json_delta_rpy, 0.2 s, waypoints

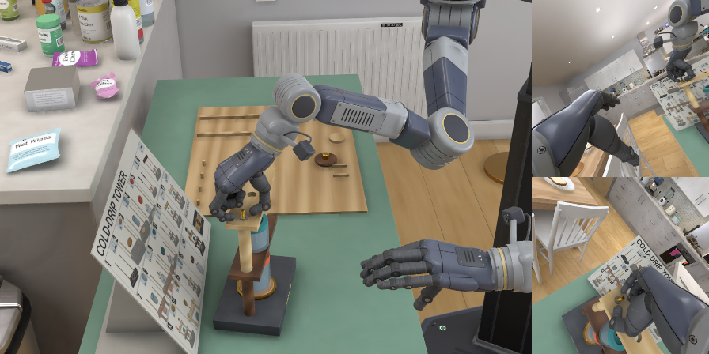R 631 -384 251, -2 0 -100, 77 -64 -2, 15, tips 18 26 107, 17 68 108, 7 44 73, -10 41 63, -22 39 57. L 712 -66 289, 26 -68 -69, -43 56 -71, 96, tips 15 12 123, 21 -106 124, 4 -106 125, -13 -107 122, -28 -104 102. Base. Camera 1501 203 1013, -72 -44 -54, -50 86 -3

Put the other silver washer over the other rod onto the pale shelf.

{"right": {"position": {"x": 0.2, "y": -0.3, "z": 3.1}, "thumb": {"thumb_x": 0.0, "thumb_y": 0.5, "thumb_z": 0.5}, "index": {"index_x": 0.0, "index_y": 0.2, "index_z": 0.0}, "middle": {"middle_x": 0.0, "middle_y": 0.1, "middle_z": 0.3}, "ring": {"ring_x": 0.0, "ring_y": 0.0, "ring_z": 2.0}, "little": {"little_x": 0.0, "little_y": 0.1, "little_z": 1.8}}, "left": {"rotation": {"roll": 0.1, "pitch": 0.0, "yaw": 0.0}}, "base": {"forward": 0.1, "left": 0.1, "turn_left": 0.0}}
